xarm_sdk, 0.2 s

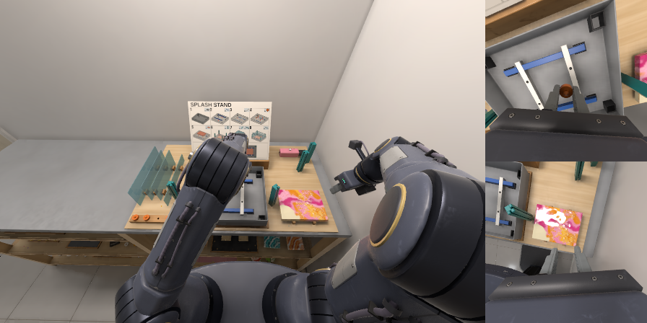R 361 -332 260, 25 6 -97, 26 -97 0, 32. L 504 19 123, 0 0 -100, -41 -91 0, 24. Base. Head 0 47. Camera 52 -2 731, 68 0 -73, 0 -100 0
right.set_servo_cartesian([360.6, -332.3, 260.0, 179.8, -15.0, 15.0])
right.set_gripper_position(247)
left.set_servo_cartesian([504.4, 19.0, 123.2, -179.8, 0.1, -24.1])
left.set_gripper_position(188)
base.move(0.0, 0.0, 0.0)
head.move(0.0, 47.0)

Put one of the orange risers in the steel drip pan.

right.set_servo_cartesian([360.6, -332.2, 260.0, 179.8, -15.0, 15.0])
left.set_servo_cartesian([523.5, 0.1, 102.3, -179.8, -0.4, -23.4])
left.set_gripper_position(0)
base.move(-0.1, 0.0, 0.0)
